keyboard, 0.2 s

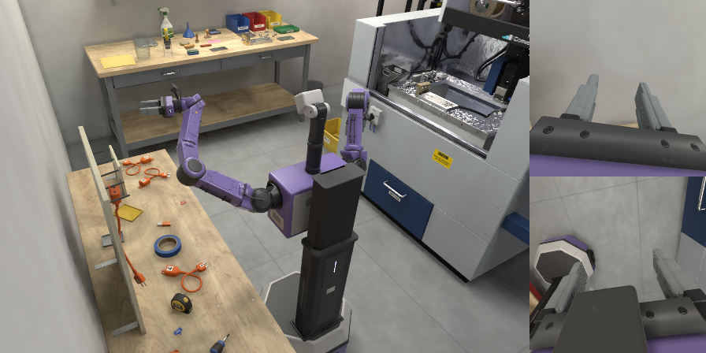R 523 1071 1917, 0 100 0, 87 0 50, 94. L -489 726 1468, -97 0 -23, -23 0 97, 52. Base. Camera 1240, 1 59 81, 100 -2 0

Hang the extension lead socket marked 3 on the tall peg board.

B 54 0 -0.4
